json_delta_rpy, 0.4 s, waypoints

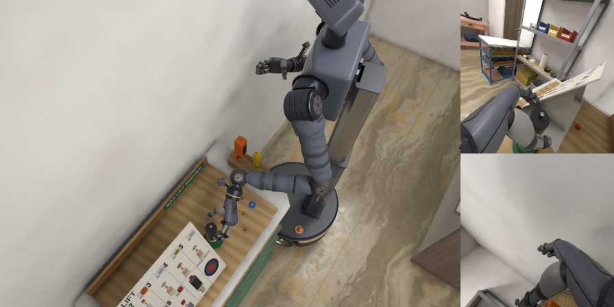R 265 -58 379, -5 96 28, 99 1 15, 96, tips 15 -12 123, 21 106 124, 4 106 125, -13 107 122, -28 104 102. L 253 599 167, 53 60 -59, 74 -67 -1, 72, tips 15 -3 124, 23 -90 125, 6 -90 126, -10 -41 64, -21 -39 59. Camera -21 972 1500, 22 -46 -86, -92 -40 -2

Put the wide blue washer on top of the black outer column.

{"right": {"position": {"x": 0.0, "y": -0.1, "z": 0.0}}, "left": {"position": {"x": -0.1, "y": 0.2, "z": 28.7}, "thumb": {"thumb_x": 0.1, "thumb_y": 0.2, "thumb_z": 0.0}, "index": {"index_x": 0.0, "index_y": -0.2, "index_z": 0.0}, "middle": {"middle_x": 0.0, "middle_y": -0.2, "middle_z": 0.0}, "ring": {"ring_x": 0.0, "ring_y": 0.0, "ring_z": 1.7}, "little": {"little_x": 0.3, "little_y": 0.0, "little_z": 0.3}}}
